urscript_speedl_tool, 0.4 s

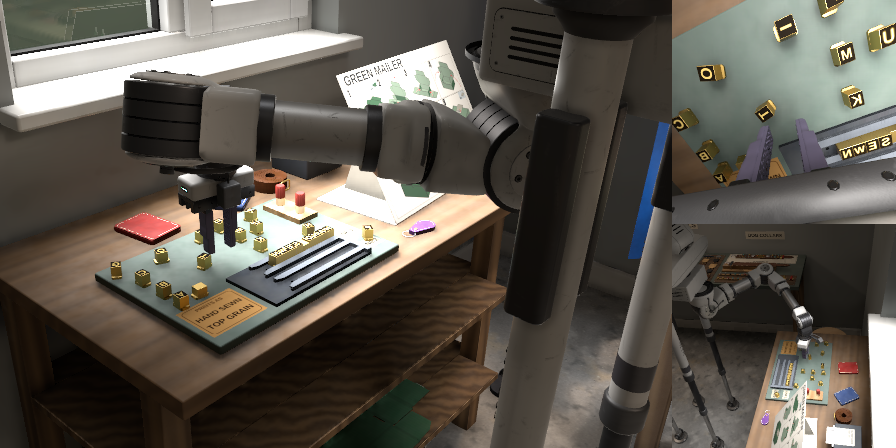R -172 552 1061, 0 100 0, 76 0 65, 28. Base. Camera 618, 1 44 90, 100 -3 0

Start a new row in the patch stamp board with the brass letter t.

speedl(in_tool([0.034, -0.034, 0.000, 0.00, 0.02, -0.77]), a=5)
rq_move(190)
set_base([0.000, 0.000, 0.000])
